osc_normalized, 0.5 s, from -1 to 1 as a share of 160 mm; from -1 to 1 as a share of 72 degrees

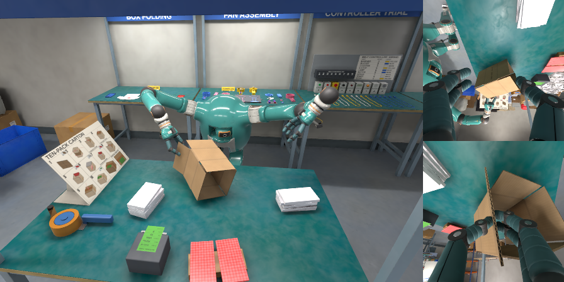R 602 -121 184, 19 49 -85, -94 35 -1, 0, tips 0 -7 145, 12 7 146, -12 8 146. L 536 402 310, 5 -57 -82, 99 10 0, 79, tips 0 49 146, 12 -47 147, -12 -47 147. Base. Camera 1513 285 765, -86 -22 -46, -24 97 -1

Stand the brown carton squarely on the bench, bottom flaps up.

[0.016, 0.077, 0.514, -0.056, 0.192, -0.103, 1.00, 0.000, -0.001, 0.006, 0.000, 0.000, 0.000, 0.000, -0.004, -0.007, -0.246, 0.120, -0.006, 0.001, -0.002, 0.001, -0.26, 0.000, 0.000, 0.000, 0.000, 0.000, 0.000, 0.000, 0.000, 0.000, 0.000, 0.000, 0.000]
